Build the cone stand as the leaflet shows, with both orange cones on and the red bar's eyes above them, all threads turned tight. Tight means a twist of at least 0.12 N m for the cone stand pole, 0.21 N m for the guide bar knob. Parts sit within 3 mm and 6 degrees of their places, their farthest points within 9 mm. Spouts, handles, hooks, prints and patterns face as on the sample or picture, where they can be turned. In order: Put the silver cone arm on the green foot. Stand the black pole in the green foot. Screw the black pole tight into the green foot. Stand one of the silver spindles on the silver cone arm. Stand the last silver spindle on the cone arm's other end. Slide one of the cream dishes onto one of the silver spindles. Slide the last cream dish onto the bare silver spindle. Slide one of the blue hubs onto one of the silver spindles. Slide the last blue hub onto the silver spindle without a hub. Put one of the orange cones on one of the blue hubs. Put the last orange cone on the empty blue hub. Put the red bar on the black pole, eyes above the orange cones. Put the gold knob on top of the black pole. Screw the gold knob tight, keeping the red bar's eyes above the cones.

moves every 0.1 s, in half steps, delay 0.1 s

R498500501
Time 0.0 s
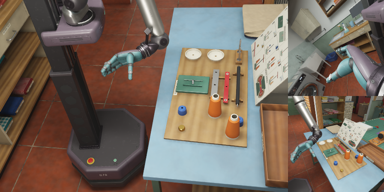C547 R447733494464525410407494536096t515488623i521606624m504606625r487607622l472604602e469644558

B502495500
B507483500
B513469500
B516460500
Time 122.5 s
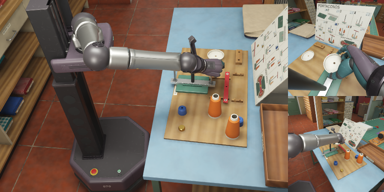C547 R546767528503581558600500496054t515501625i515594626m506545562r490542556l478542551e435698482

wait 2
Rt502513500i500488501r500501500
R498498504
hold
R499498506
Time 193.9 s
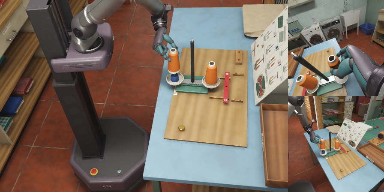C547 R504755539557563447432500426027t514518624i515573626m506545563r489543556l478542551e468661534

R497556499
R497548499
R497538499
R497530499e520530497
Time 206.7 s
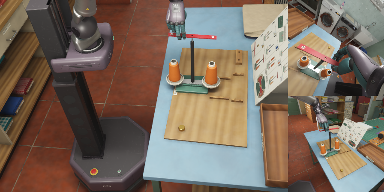C547 R515724536508600498481500402015t515531625i523561626m506561625r490543556l478542551e436638542

hold
hold
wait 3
R498498497
hold
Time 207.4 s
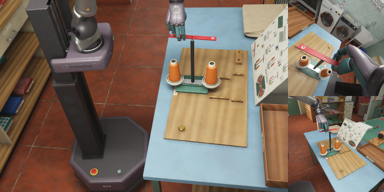C547 R515725536508600498481500402015t515531625i523561626m506561625r490543556l478542551e436638541

hold
hold
hold
R496502500495502492500
R494504501492504484500
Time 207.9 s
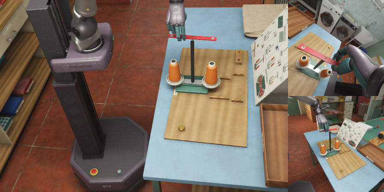C547 R516725536508600498481500402015t515531625i523561626m506561625r490543556l478542551e436638541

hold
hold
R499500498498500497500
hold
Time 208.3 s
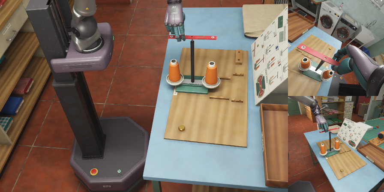C547 R515725536515599495480498402015t515531625i523561626m506561625r490543556l478542551e435637543

R497498499
hold
R496498500
R498500501
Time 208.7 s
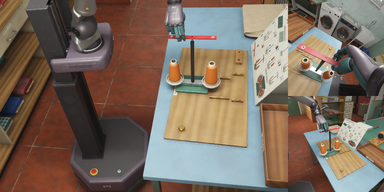C547 R515725536515599494480497402015t515531625i523561626m506561625r490543556l478542551e435637543

R498504501
R498506501
R497510499
R497510499
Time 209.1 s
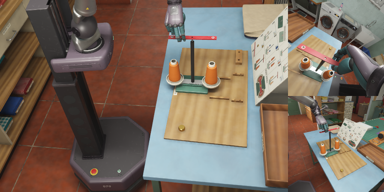C547 R516726536515599494480497402015t515531625i523561626m506561625r490543556l478542551e435637543

R497512499
R497512499
R497512499
R497512499
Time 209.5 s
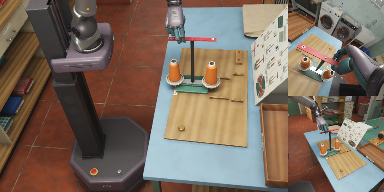C547 R515728536515599494480497402015t515531625i523561626m506561625r490543556l478542551e436638542

R497508499
hold
hold
hold
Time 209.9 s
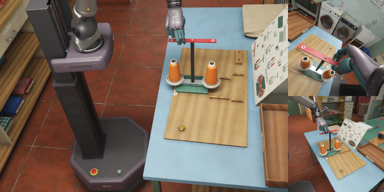C547 R515730536515599494480497402015t515531625i523561626m506561625r490543556l478542551e437638542

R497500499t502514496i499492498m500494498
Rt501505499i500497499m500498499
Rt500499500i500501500m500501500
Rt500497500i500503500m500503500
Rt500495500i499505500m500505500
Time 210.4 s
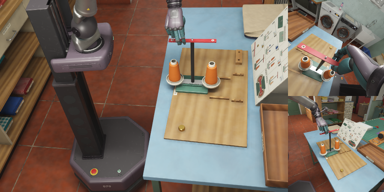C547 R515730536515599494480497402019t515529625i524563626m506563625r490543556l478542551e437638542

Rt500491499i500510499m500510499r500500503l501498502
Rt500493500i500508500m500507500r500499504l500499503
Rt500496500i500505500r500498507l500499504
Ri500501500r500499504l500499503
